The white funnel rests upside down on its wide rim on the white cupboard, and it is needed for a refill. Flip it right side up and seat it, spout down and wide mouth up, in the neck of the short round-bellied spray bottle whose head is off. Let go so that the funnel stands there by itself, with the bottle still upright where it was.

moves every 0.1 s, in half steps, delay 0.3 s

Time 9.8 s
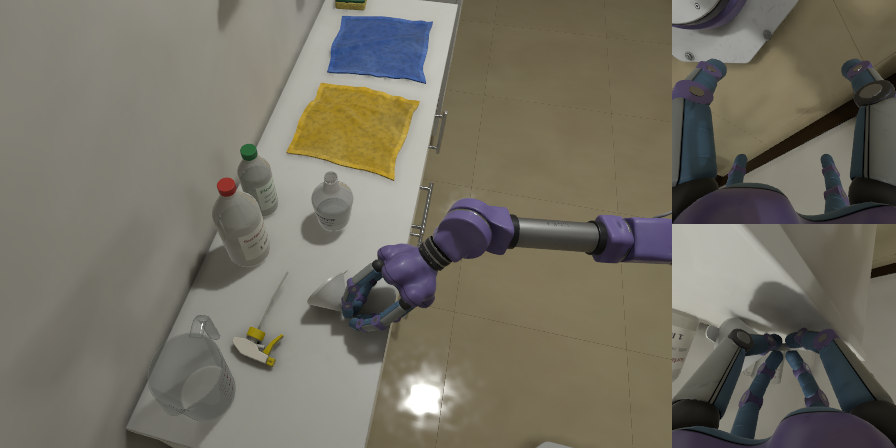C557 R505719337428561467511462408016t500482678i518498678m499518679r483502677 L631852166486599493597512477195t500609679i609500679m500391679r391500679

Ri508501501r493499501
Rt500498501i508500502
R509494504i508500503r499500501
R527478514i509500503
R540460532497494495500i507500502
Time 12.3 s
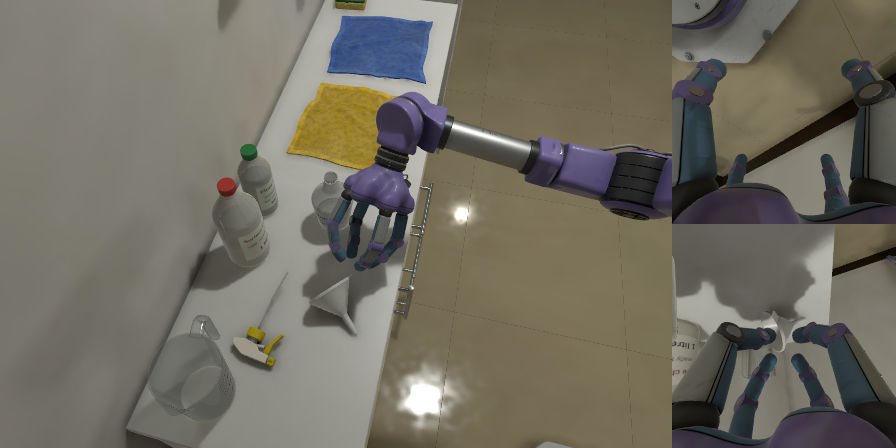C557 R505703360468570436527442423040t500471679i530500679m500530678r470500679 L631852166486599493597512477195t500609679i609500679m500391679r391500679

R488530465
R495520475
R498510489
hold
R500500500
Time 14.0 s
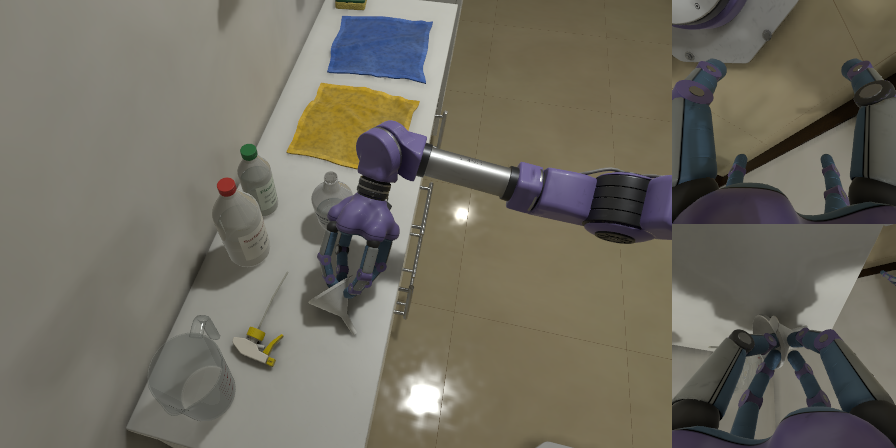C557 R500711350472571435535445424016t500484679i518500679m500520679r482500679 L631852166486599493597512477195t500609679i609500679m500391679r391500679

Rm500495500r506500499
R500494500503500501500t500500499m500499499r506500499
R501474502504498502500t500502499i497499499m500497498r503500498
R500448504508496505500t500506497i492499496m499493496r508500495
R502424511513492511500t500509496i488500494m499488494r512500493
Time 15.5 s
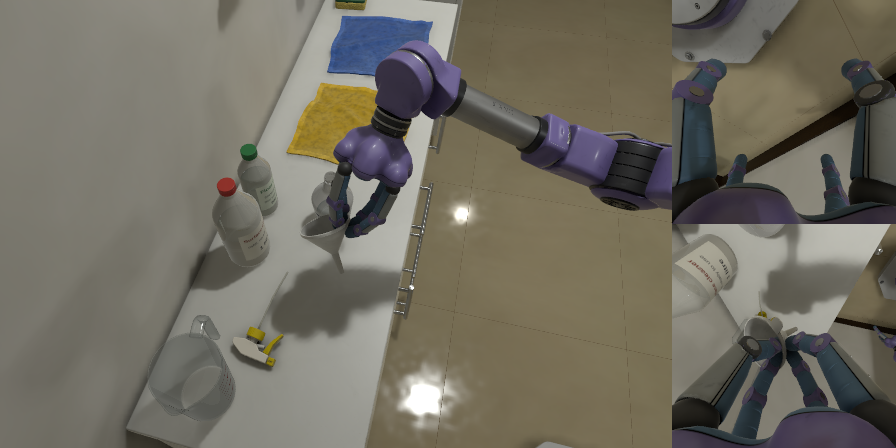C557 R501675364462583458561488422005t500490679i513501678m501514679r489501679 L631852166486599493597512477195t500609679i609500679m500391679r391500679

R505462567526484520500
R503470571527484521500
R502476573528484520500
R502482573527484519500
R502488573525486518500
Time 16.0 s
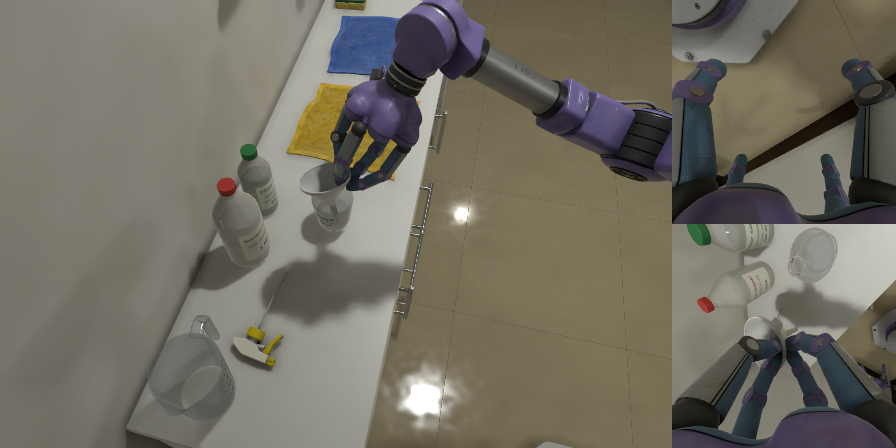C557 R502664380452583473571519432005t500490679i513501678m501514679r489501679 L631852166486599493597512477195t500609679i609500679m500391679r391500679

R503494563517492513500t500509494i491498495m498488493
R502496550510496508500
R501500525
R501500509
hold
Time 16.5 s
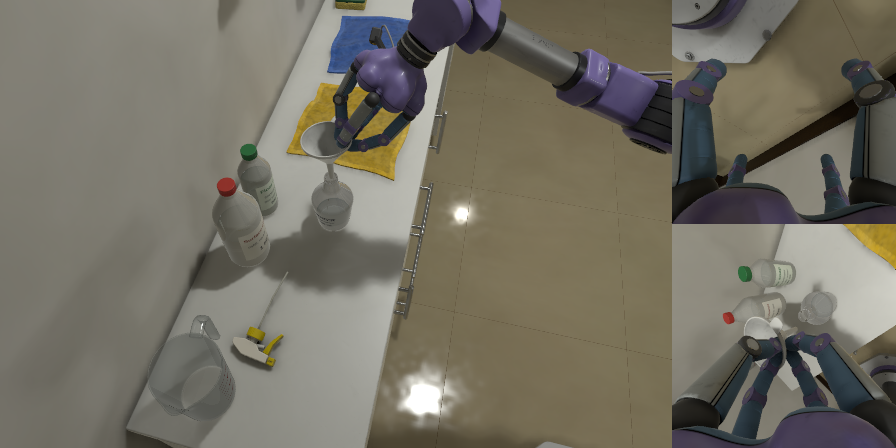C557 R502660399442580483574542447005t500490679i513501678m500514679r489501679 L631852166486599493597512477195t500609679i609500679m500391679r391500679

R500500500
hold
R499504503501496502500
R500508507503490505500
R501514509506486506500
R501516509506484506500t500510495m497488494
R500518504505486504500
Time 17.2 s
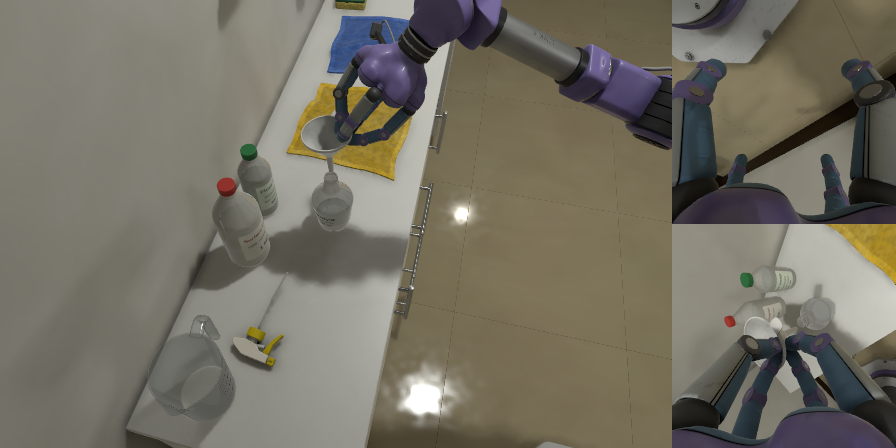C557 R502660401442580483574543448005t500490679i513501678m500514679r489500679 L631852166486599493597512477195t500609679i609500679m500391679r391500679

R502524503504490502500
R501532502502494503500
R500538500
R500540500500500500500
R500540500
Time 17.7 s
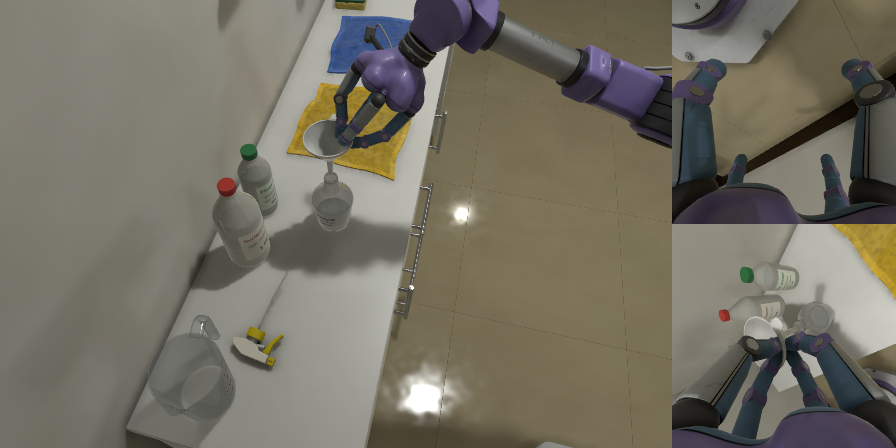C557 R502665402441578480578548459005t500490679i513501678m500514679r489501679 L631852166486599493597512477195t500609679i609500679m500391679r391500679

R500536500
R500528500
R500518500
hold
hold
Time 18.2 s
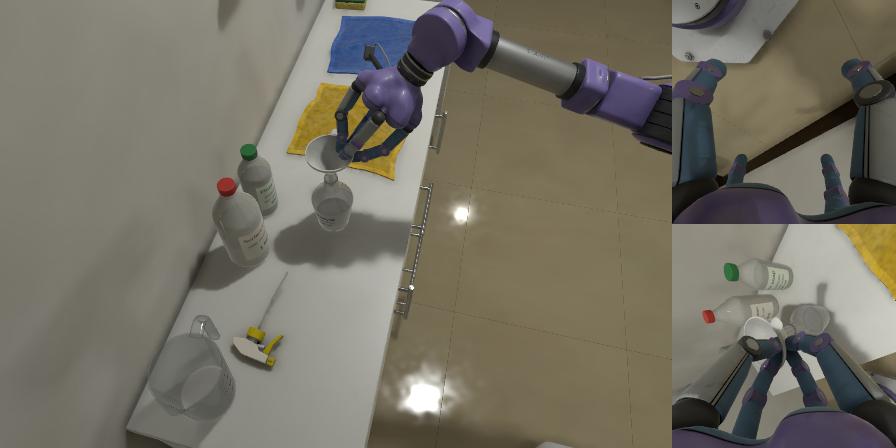C557 R502674403441578479578549460004t500490679i513501678m500514679r489501679 L631852166486599493597512477195t500609679i609500679m500391679r391500679

Rt500510494i492498496m497488493
hold
Rt500507496i494499497m498491495r509500495
Rt500502499i498500499m499497499r503500499
Rt500499500i501500500m500501500r499500500
Rt500497500i503500500m500503500r497500500
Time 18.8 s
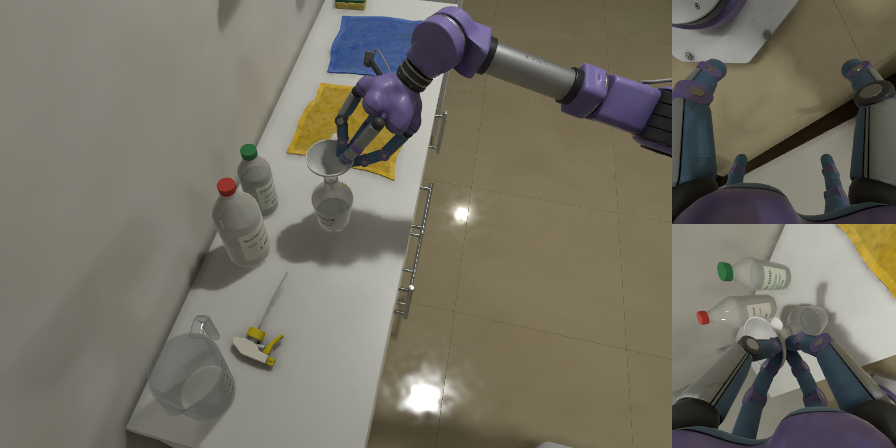C557 R502677403440578479578549460005t500490679i514501678m500514679r489501679 L631852166486599493597512477195t500609679i609500679m500391679r391500679

Rt500494499i505499499m500505499r494500499
Rt500482500i519499499m499518499r483500499
Rt500484500i516499501m499516500r483500500
Ri509499501m500509500r488500500
hold
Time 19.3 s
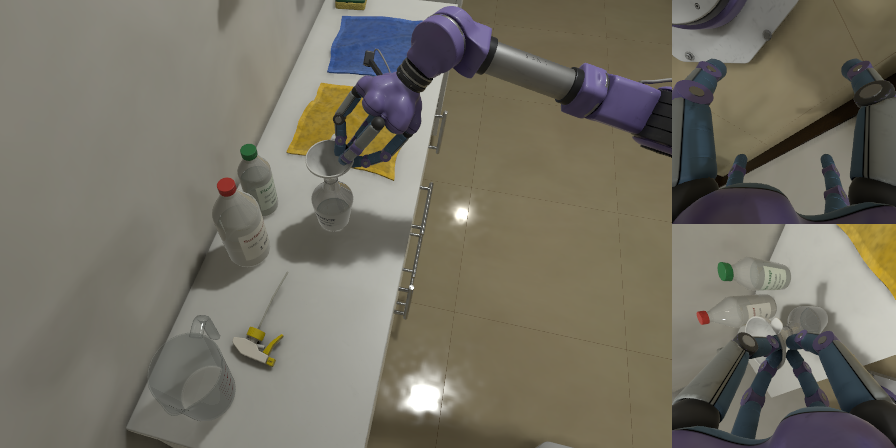C557 R502677403440578479578549460014t500485679i518501678m501518679r484500679 L631852166486599493597512477195t500609679i609500679m500391679r391500679

Rm500499500r499500500
R503498501
R507486503
R513472506
R521462511
R529454513
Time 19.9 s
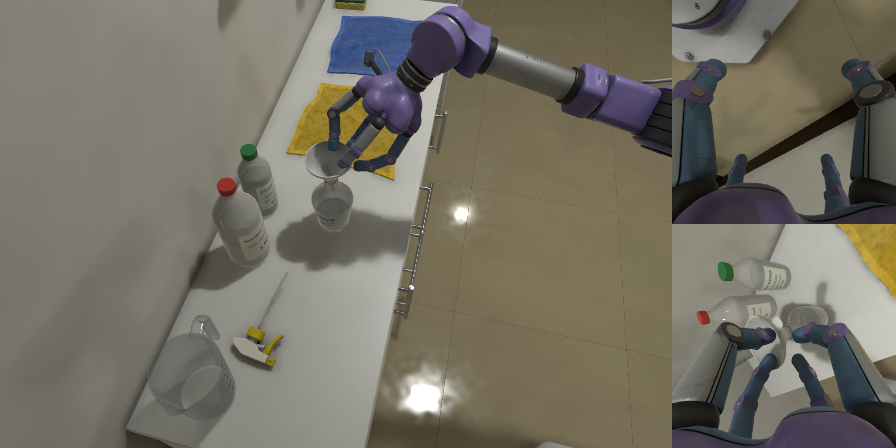C557 R502677403440578479578549460040t500471679i530500678m500530679r470500679 L631852166486599493597512477195t500609679i609500679m500391679r391500679

R541442518
R550434521
R546440519
R539450514
R531460509
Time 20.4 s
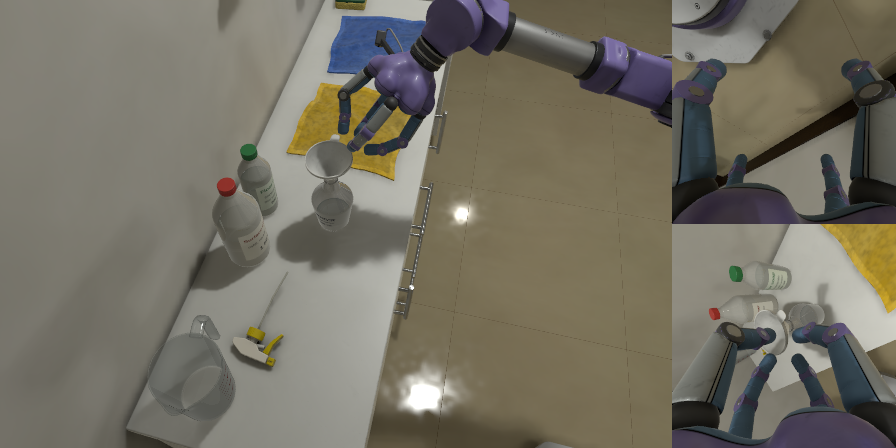C557 R508666406440578480577549460040t500471679i530500678m500530679r470500679 L631852166486599493597512477195t500609679i609500679m500391679r391500679

R525470506
R514482503
hold
hold
R500500500
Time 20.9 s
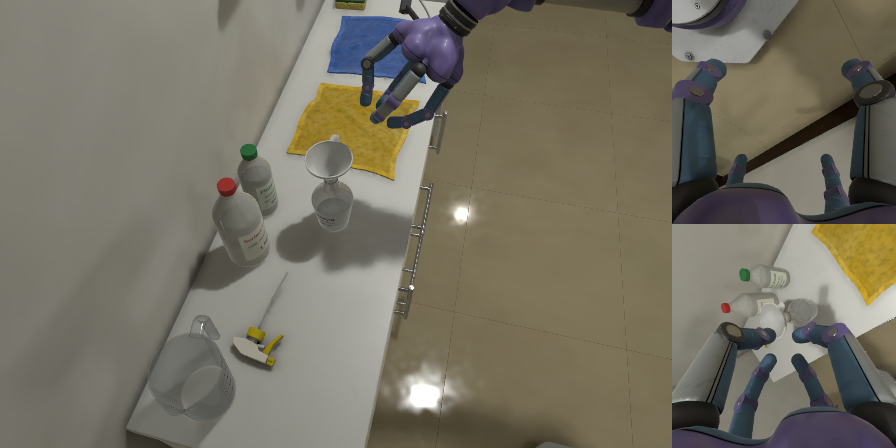C557 R518654409440578480577549460040t500471679i530500678m500530679r470500679 L631852166486599493597512477195t500609679i609500679m500391679r391500679

hold
hold
hold
hold
hold
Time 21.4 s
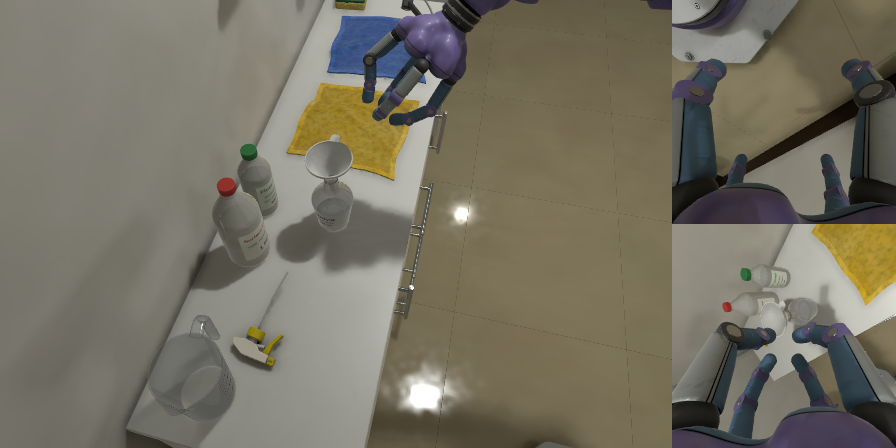C557 R518653409440578480577549460040t500471679i530500678m500530679r470500679 L631852166486599493597512477195t500609679i609500679m500391679r391500679

hold
hold
hold
hold
hold
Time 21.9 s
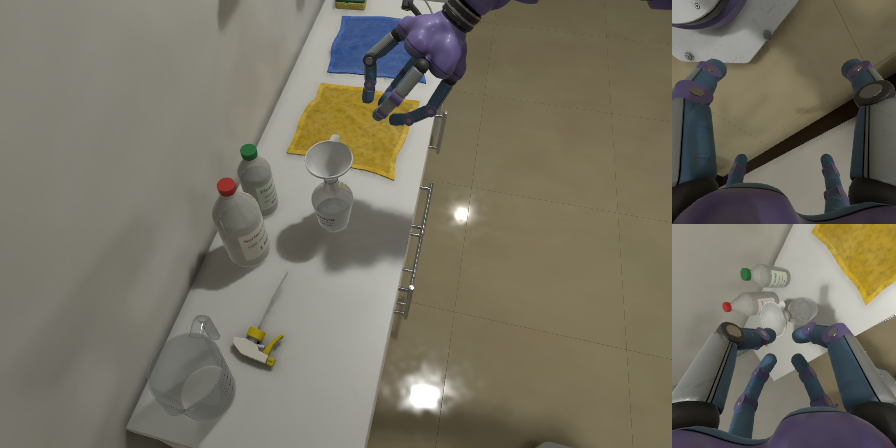C557 R518653409440578480578549460040t500471679i530500678m500530679r470500679 L631852166486599493597512477195t500609679i609500679m500391679r391500679

hold
hold
hold
hold
hold
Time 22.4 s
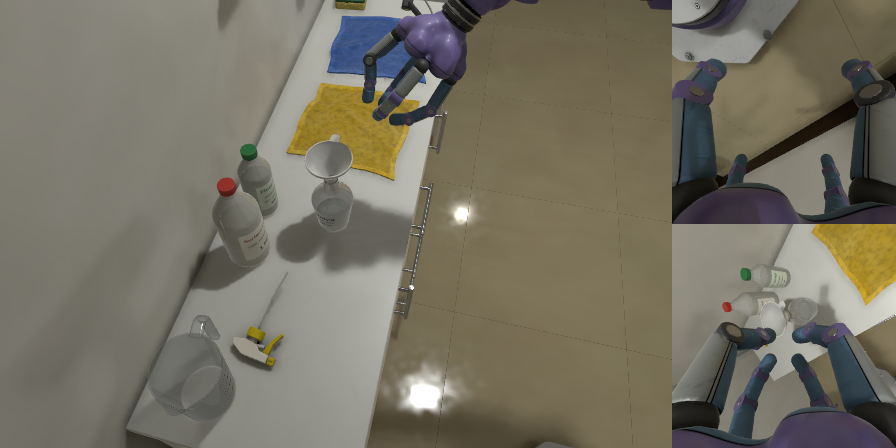C557 R518653409440578480578549460040t500471679i530500678m500530679r470500679 L631852166486599493597512477195t500609679i609500679m500391679r391500679

done
